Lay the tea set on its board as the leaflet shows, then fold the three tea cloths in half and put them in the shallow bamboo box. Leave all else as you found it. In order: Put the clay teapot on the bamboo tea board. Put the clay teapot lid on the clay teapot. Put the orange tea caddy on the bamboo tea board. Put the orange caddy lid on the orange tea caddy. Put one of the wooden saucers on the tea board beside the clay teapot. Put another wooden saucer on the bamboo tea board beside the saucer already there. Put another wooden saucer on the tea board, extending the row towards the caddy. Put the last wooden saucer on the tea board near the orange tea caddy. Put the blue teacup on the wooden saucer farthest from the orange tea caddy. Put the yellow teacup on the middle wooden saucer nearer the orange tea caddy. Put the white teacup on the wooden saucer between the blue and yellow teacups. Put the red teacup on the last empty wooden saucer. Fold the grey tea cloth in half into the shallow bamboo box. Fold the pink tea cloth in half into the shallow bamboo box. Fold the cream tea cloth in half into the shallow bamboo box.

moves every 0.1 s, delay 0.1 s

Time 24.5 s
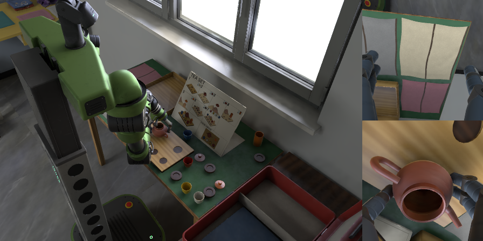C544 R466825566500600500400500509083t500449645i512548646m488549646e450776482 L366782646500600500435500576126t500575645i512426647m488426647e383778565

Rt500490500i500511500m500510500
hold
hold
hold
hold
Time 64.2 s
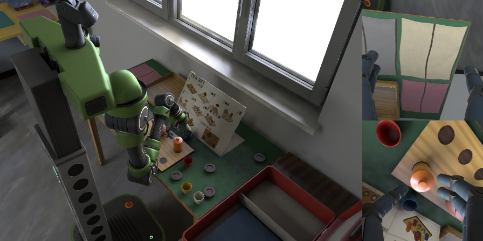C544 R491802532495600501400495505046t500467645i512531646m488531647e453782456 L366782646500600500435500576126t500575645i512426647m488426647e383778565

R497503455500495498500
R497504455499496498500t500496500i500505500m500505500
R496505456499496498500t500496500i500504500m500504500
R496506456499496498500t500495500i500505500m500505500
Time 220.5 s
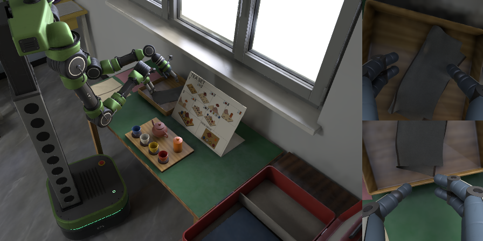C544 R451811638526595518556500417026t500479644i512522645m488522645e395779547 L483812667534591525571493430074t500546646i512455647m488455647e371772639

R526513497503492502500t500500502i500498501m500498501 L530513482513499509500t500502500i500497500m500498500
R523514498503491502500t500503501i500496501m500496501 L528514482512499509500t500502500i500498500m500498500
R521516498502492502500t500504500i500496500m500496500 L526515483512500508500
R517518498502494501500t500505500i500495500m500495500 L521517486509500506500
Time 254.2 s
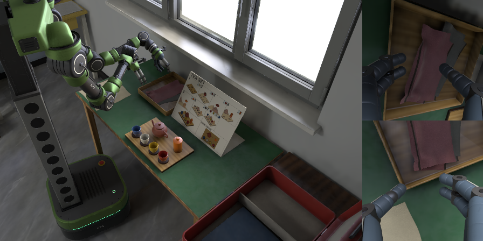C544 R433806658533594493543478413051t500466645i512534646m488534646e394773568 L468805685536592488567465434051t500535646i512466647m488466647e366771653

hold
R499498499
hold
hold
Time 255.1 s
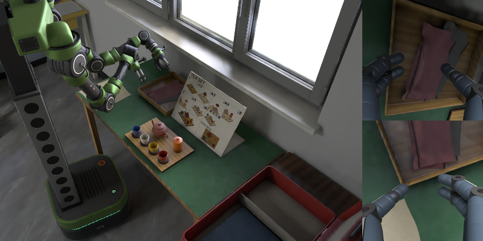C544 R435806656530596499547484413042t500470645i512530646m488530647e395774563 L470806683531595495568474432058t500538646i512463647m488463647e369770651

R528510484513490505500t500504500i500495500m500495500 L522509486519501508500t500504500i500496500m500496500
R528511484512490506500t500504500i500495500m500495500 L523509486519501509500t500504500i500495500m500496500
R529510485512490505500t500504500i500495500m500495500 L523510486519501509500t500504500i500496500m500496500
R529511485512490506500t500504500i500495500m500495500 L522511486519501509500t500504500i500495500m500495500
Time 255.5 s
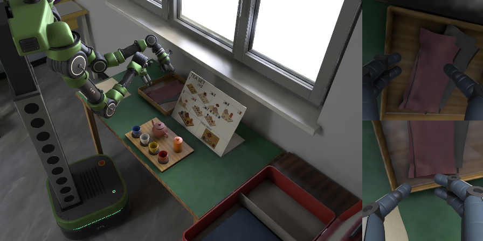C544 R445809652522596515557499418032t500475645i512524646m488524646e398776557 L477809679521597515569496428067t500543646i512458647m488459647e376767647

R528511485512490505500t500504500i500495500m500495500 L521511486519501508500t500504500
R526512486512490505500t500504500i500495500m500495500 L520512487519501508500t500504500i500495500m500495500
R523515486512491505500t500504500i500495500m500495500 L518514488518500508500t500503500i500497500m500497500
R519518488509493504500t500504500i500495500m500495500 L516516489514500506500t500502500
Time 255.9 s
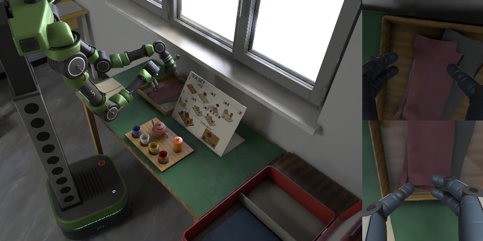C544 R454813648514594530566514426021t500480645i512519646m488518647e402776553 L485813676512593535568518429077t500548646i512453647m488453647e384763642

R515521490t500504500 L514519491
R510523492t500504499i500497499m500496499 L511521492
R507523493t500509497i500493498m500493498 L508520495
R504523494t500501500i500499500m500499500 L505520496
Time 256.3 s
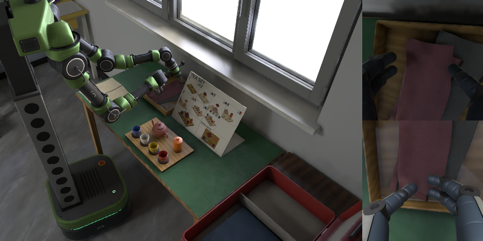C544 R459821645509593536569520430012t500485645i512514646m488514646e404776551 L489820673508590544567528431079t500549646i512453647m488453647e389759640

R503521495t500503499i500497499m500497499 L504518496
R502516496t500496502i500503501m500503501 L503515496
R502511497 L502511497
R501506498
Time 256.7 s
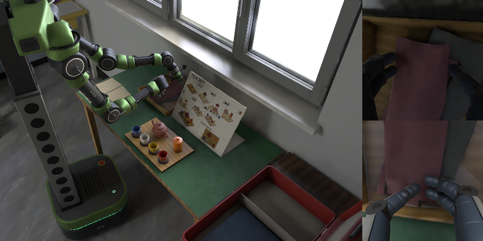C544 R460827643509593536569520430008t500487644i512512646m488512646e404776551 L491826672508590544567528431079t500549646i512453647m488453647e391758640

hold
hold
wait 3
R499499500 L499499500
R498500501
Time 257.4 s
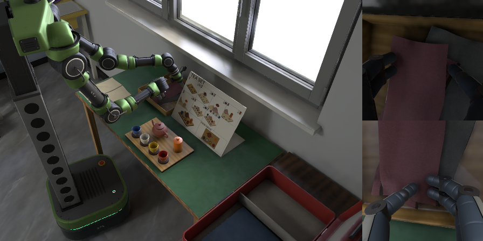C544 R460828643509593536569520430012t500485645i512514646m488514646e404776551 L491827672508590544567528431079t500549646i512453647m488453647e392757640

hold
hold
R499499500 L499499500
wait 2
R500500500
R500501500
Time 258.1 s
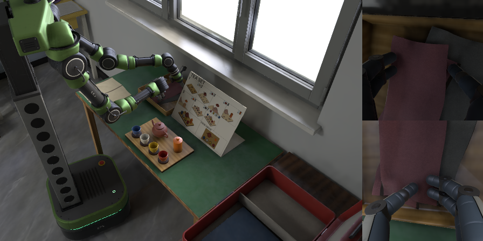C544 R460829643509593536569520430012t500485645i512514646m488514646e404776551 L491827672508590544567528431079t500549646i512453647m488453647e392757641

R499503499
R499504499
R499505499
R499505500
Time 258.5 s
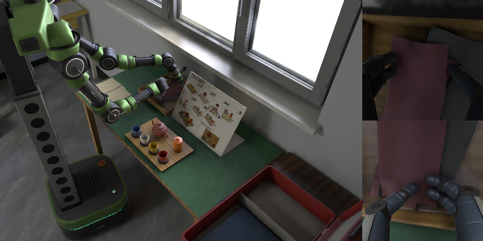C544 R460830643509593536569520430012t500485645i512514646m488514646e404776551 L491827672508590544567528431079t500549646i512453647m488453647e392757641

R499504500
R499504500
R499504500
L499499500
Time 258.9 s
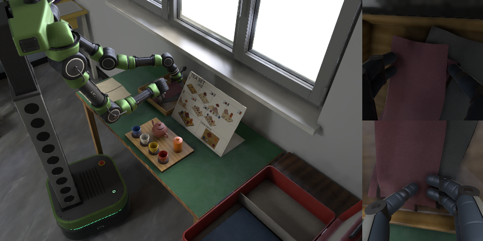C544 R460831643510593536569520430011t500485645i512514646m488512645e404776551 L491827672508590544567528431079t500549646i512453647m488453647e392757641

Rm500503502
hold
Rm500504503
Rm500505503
Rm500506503
Rm500506503
Rm500507503
hold
Rm500508504
L499500500
Rm500508504 L499501500
Rm500509504 L499502500
L499502500
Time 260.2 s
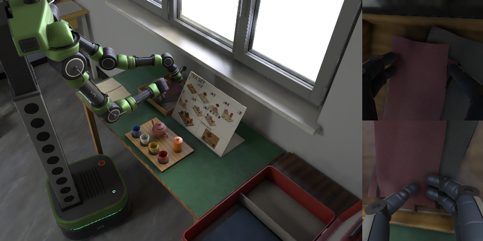C544 R460831643510593536569520430011t500485645i512514646m488512646e404776551 L491827672508590544567528431079t500549646i512453647m488453647e392757641

R499503499 L499502500
Rm500510503 L500502500
L500502500
L500502500
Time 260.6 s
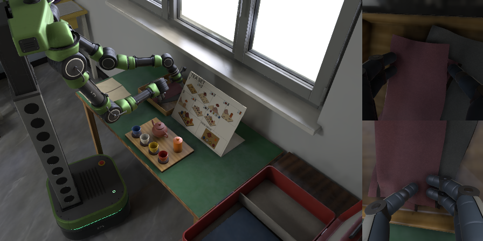C544 R460831643510593536569520430011t500485645i512514646m488512646e404776551 L491828672508590544567528431079t500549646i512453647m488453647e392757641

Rm500511504 L499502499
hold
Rm500512504 L500501501
L501501503
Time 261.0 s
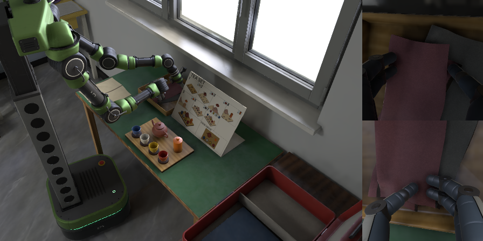C544 R460830643510593536569520430011t500485645i512514646m488513646e404776551 L491829672508590544567528431079t500549646i512453647m488453647e392757641

L502501505
Rm500512504 L502501505t500501500
L502502505
Rm500513504 L502502505
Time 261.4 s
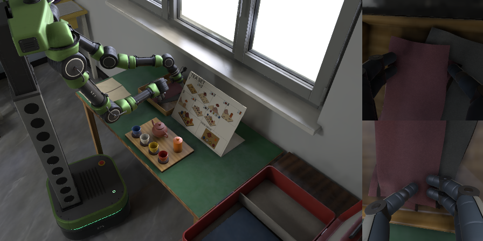C544 R460830643510593536569520430011t500485645i512514646m488513646e404776551 L492829673508590544567527431079t500549646i512453647m488453647e393756641

L503502506
L503501506
R499504499 L503501507
Rm500512503 L503501507t500502500
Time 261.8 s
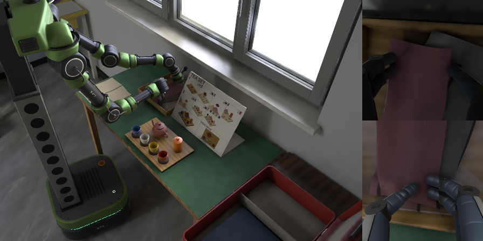C544 R460830643510593537569520430012t500485645i512514646m488514647e404776552 L493829675508590543567527431078t500548645i512453647m488453647e395753643

L503501507
L503501507
L503501507
Rm500510503 L503501507
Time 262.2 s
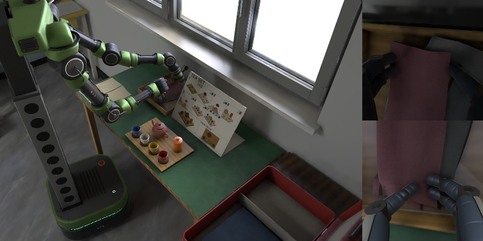C544 R460830643510593537569520430013t500485645i512514646m488516647e404776552 L494829676508590543567527430079t500549645i512453647m488453647e397752644

L502502506
R498504498m500509503 L502501505
hold
L500501503
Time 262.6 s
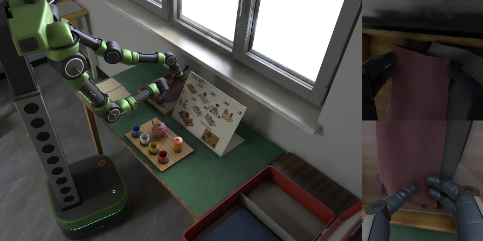C544 R460830643510593537569520430013t500485645i512514646m488516647e404776552 L495829678509590543567527431079t500549645i512453647m488453647e399749645

hold
Rm500508503
hold
hold
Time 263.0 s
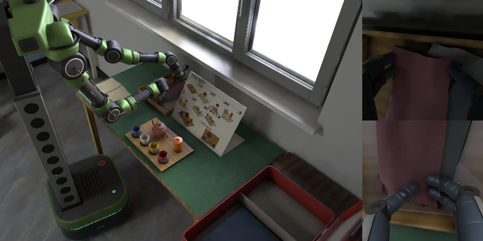C544 R460830643510593537569520431013t500485645i512514646m488515647e404776552 L495829678509590543567527430079t500549645i512453647m488453647e399749645

Rm500507502 Lt500501501
R498501498 L499499502
R498496498 L499494501
R496489498 L498487501
R495481498m500505502 L496478499
R491475498499501500500t500496500i500504500m500505500 L491473497499499500500t500497500i500502500m500502500
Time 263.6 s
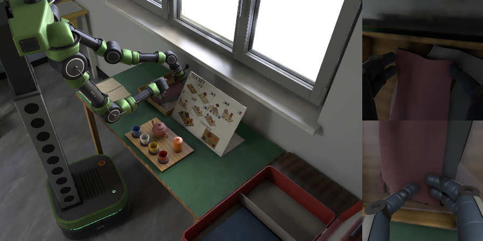C544 R460828643509593536569520430016t500485645i512514646m488521649e404777551 L495826679508590543567527431080t500550646i512453647m488453647e397751645

R488473499497502501500m500499498 L487473496497499500500
R484475500496503502500t500493500i500507500m500500498 L483476496496499500500t500497499i500505500m500505500
R482477501495503502500t500495500 L482478497495498501500t500497499
R480478502495503502500t500493500i500507500m500505499 L480480497494498501500t500496500i500505500m500505500
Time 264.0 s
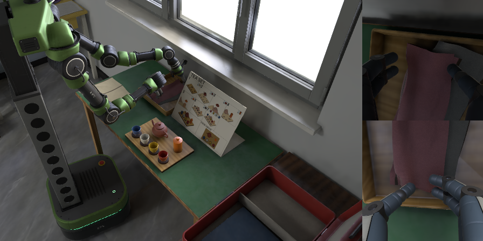C544 R456819643509594532567518428025t500478645i512520646m488521647e402777550 L491818677508591540568525431073t500546645i512456647m488456647e391757644

R479478502495503502500 L480479497494498501500t500495500
R479478502496503502500t500493500i500507500m500507500 L480479497494498501500t500495500i500505500m500505500
R479478501496503502500 L480479496494498501500t500495500
R479478501496503502500t500493500i500508500m500507500 L480480496494498501500t500495500i500505500m500505500
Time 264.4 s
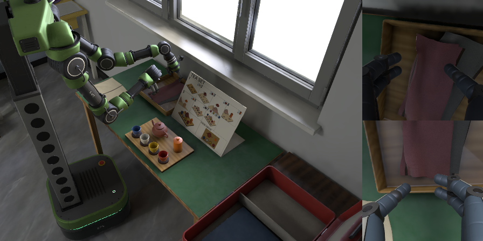C544 R449812643508596527564516425039t500471646i512527646m488528647e399778551 L485811676506594534569520431062t500541645i512461647m488461647e386761644

R479478501495503502500 L480480496494498501500t500495500i500504500m500504500
R482481501496503502500t500496500i500505500m500505500 L482482497495498501500t500493499i500505499m500505499
R486486501 L486487498t500497500i500502500m500502500
R492491501498501501500 L491491498498499501500t500494499i500505499m500505499
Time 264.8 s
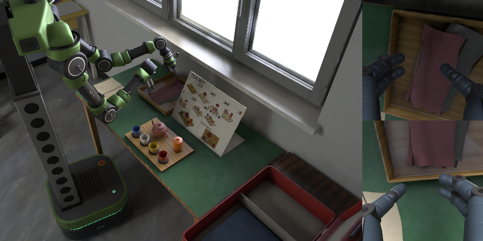C544 R444807643507597523561514422050t500466646i512533646m488533647e398778552 L479806675505596529570517431052t500535645i512466646m488466646e383763644

Rt500499500 Lt500501500i500500501m500500501
R498498500
hold
hold
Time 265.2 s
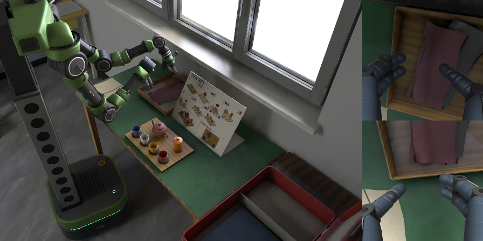C544 R442805644507597521561513422051t500465645i512534646m488534647e398777552 L478805675504596527571517431051t500535645i512466647m488466647e382764644

hold
B494503500
B484508500
B472514500
B462519500
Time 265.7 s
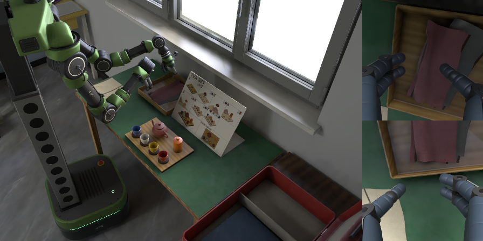C544 R440806644506598521561513422052t500465645i512534646m488534647e395777552 L476805675504596527570517431052t500535645i512466647m488466647e379764644

L495497500 B453523500
B446526500
B442529499
B440530499
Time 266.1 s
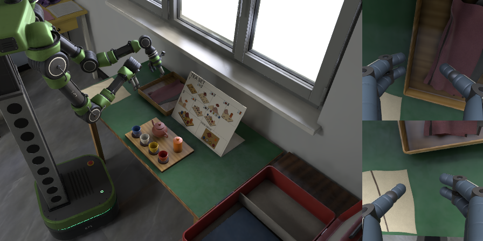C544 R415805643507597521561513422052t500465645i512534646m488534647e368778552 L451804674504596527571517431052t500535645i512466647m488466647e352764644

B440530499
B442528500
B447526500
B454522500
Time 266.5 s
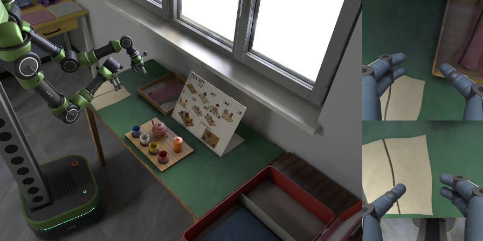C544 R388805643507597521561513422052t500465645i512534646m488534647e341777551 L424804674504596527570517431052t500535645i512466647m488466647e326764643

B464518500
B474513500
B485508500
hold
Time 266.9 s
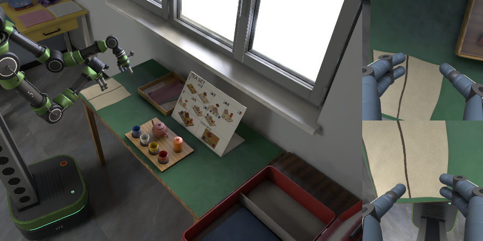C544 R372805643507597521561513422052t500465645i512534646m488534647e328777551 L408804674504596527570516431052t500535645i512466647m488466647e313764643

hold
hold
R499499498
hold
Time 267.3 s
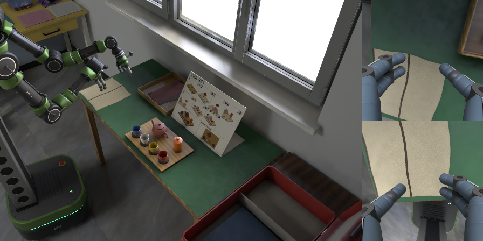C544 R373806643506598521561513422052t500465645i512534646m488534647e328777551 L409805674504596527570517431052t500535645i512466647m488466647e313764643

hold
hold
hold
hold
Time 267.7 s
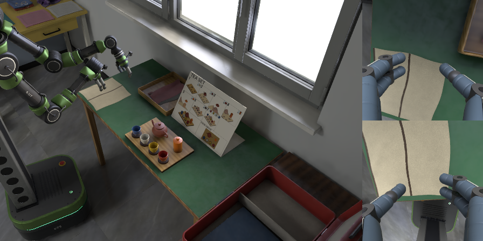C544 R372805642507597521561513422052t500465645i512534646m488534647e328777551 L408805673504596527570517431052t500535645i512466647m488466647e313764643

hold
hold
hold
R495504501499501500500 L495504501498499500500
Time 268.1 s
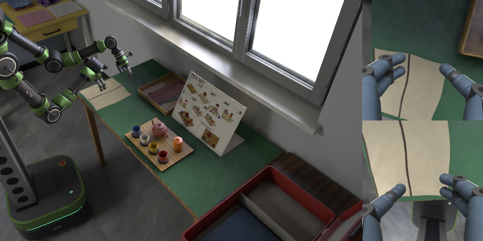C544 R372805642507597521561513422052t500465645i512534646m488534647e328777551 L408805673504596527570517431052t500535645i512466647m488466647e313764643

R491510503497502501500 L490510503496499500500
R485518506495503502500 L484518506494498501500
R481523508494504503500 L479523508492498501500
R478526509493505503500 L476526509491497501500
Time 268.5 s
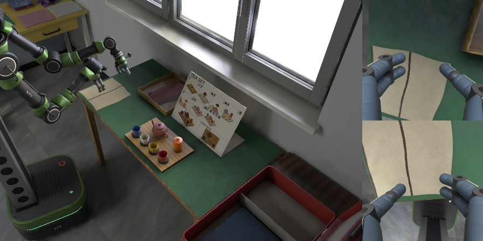C544 R368810644505598517558510419052t500465645i512534646m488534647e327777552 L404809675503597522571513431052t500535645i512466647m488466647e310766644

R477527509493505503500 L475528508490497501500
R477527510493505503500 L475528509490497501500
R477527509493505503500 L475528509490497501500
R478527509493505503500 L475528508490497501500
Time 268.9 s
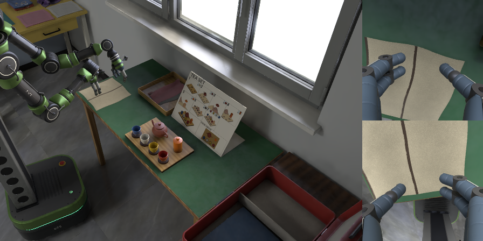C544 R361819647503600508553505415052t500465645i512534646m488534647e325777554 L396819677502599511574506433052t500535645i512466647m488466647e304768646

R478525509493505503500 L477526508490497501500
R483520507495504502500 L481521506492498501500
R487514504496502501500 L487514504494499501500
L493507502
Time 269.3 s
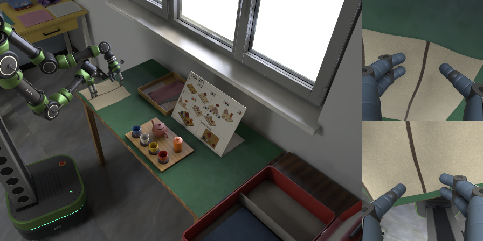C544 R355826649500600501549501413052t500465645i512534646m488534647e324777556 L390826679501600502575501434052t500535645i512466647m488466647e301770648

R497503500
hold
L499499499
hold
hold
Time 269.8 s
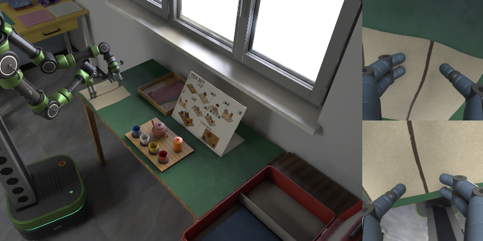C544 R354828649500600500549500413052t500465645i512534646m488534647e324776557 L389827680500600500575500434052t500535645i512466647m488466647e300770649

R499502499 L499503499
R500506499 L500506499
R500509499500501501500 L500509499
R500510499 L500509499501499500500
R500509499 L500510499
